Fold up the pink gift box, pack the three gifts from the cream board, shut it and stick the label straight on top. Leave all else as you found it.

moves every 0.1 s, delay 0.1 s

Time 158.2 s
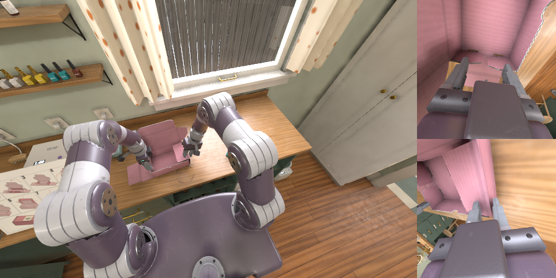C554 R469686358464592486585539535027e508575332 L418688344500600500537500407071e430574304

hold
hold
hold
R500502499 L500503499
R500504498 L500505498
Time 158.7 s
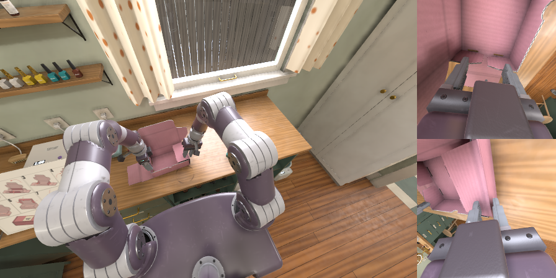C554 R469686358464592486585539535027e508575332 L418688344500600500537500407071e431574304

R500505497 L500507498
R500506496499500500500
R500507496
R501508496500500499500
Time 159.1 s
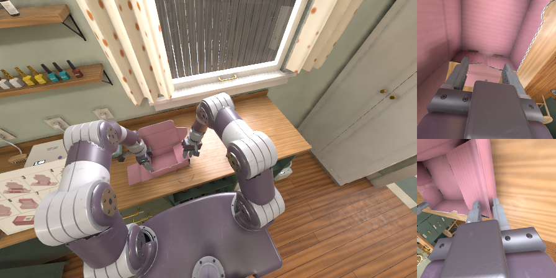C554 R468687357464592486585539535027e508576333 L418688345500600500537500407071e430574305

R501509497501500497497
R501510497501499495500
R501510497501499494500
R502508498502500493500
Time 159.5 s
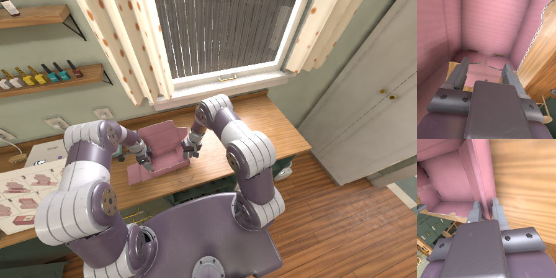C554 R468689357466593487586537535025e506577333 L418688345500600500537500407071e430574305

R502506499502500493500
hold
R501502500501500498500
hold
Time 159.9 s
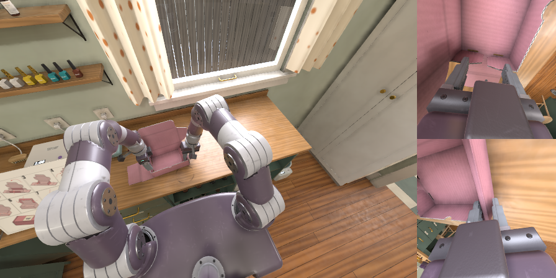C554 R468691357473596489588530536025e504578333 L418688345500600500537500407071e430574305

hold
R501504499502500494511 L501507496
R500508498504500489500 L502507495
R498510498505500487500
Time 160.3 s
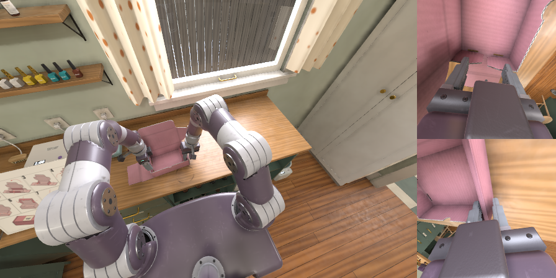C554 R468692357476597490589526537036e502578332 L418688344500600500537500407071e430574305

R497511497506500486500
R498512498506500488500
R499512499504500490500
R500508499502500494500
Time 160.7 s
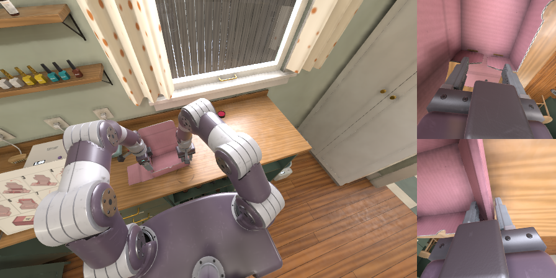C554 R468697356495600498592505538036e494580330 L418688344500600500537500407071e431574304

hold
hold
hold
R502499500501500498493
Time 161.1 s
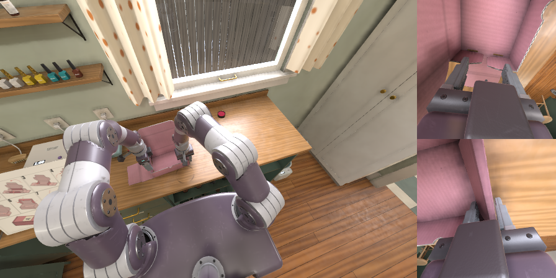C554 R467699355500600500593500538036e491582329 L418688344500600500537500407071e431574304

R504499501
R504499501501500498493
R505499501501500497500
R505499502501500497493
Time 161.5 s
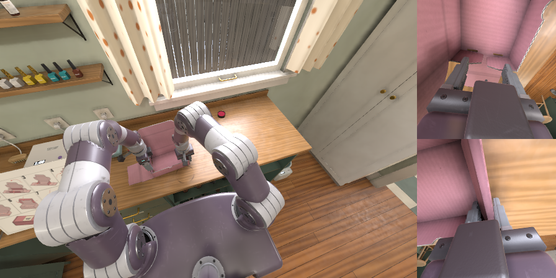C554 R468699356502600500592498538028e491582329 L419688344500600500537500407071e431574304

R505500502501500497500
R504500501501500497493
R504499501
R503499500501500498493
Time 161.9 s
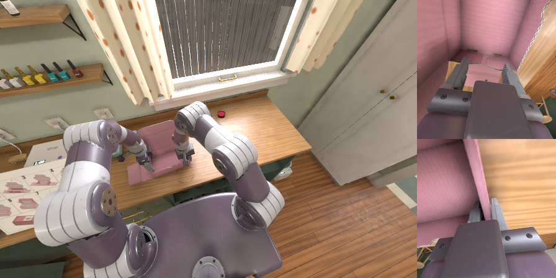C554 R469698356504600501592496538020e491582329 L418688344500600500537500407071e431574304

R502500500
R501500500501500498493
hold
R500500500
